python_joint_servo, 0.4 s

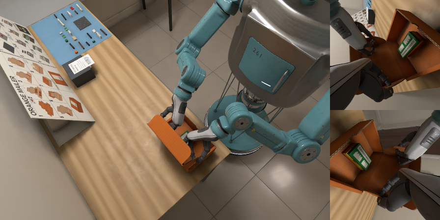R joints 47 13 -41 108 9 -82 -33, 586 -93 151, 61 -42 -67, 49 87 -10, 16, tips 15 30 122, 20 44 122, 4 79 124. L joints 48 13 -42 107 9 -82 -31, 586 84 152, 61 42 -68, -49 87 10, 16, tips 15 -28 123, 20 -44 122, 4 -74 124. Torso joints 283. Base. Camera 742 183 892, -24 -38 -89, -77 63 -6
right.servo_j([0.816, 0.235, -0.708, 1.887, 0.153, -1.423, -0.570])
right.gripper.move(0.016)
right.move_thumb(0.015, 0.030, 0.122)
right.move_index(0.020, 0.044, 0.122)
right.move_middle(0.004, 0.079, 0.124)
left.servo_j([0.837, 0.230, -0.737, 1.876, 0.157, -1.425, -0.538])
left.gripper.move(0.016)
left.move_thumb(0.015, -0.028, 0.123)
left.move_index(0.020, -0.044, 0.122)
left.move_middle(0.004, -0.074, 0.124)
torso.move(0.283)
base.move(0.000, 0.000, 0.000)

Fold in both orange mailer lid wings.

right.servo_j([0.820, 0.230, -0.712, 1.882, 0.152, -1.427, -0.569])
right.gripper.move(0.000)
right.move_thumb(0.017, 0.040, 0.120)
right.move_index(0.019, 0.037, 0.120)
right.move_middle(0.004, 0.075, 0.125)
left.servo_j([0.839, 0.226, -0.740, 1.870, 0.154, -1.425, -0.536])
left.gripper.move(0.000)
left.move_thumb(0.017, -0.041, 0.120)
left.move_index(0.019, -0.033, 0.118)
left.move_middle(0.004, -0.066, 0.123)
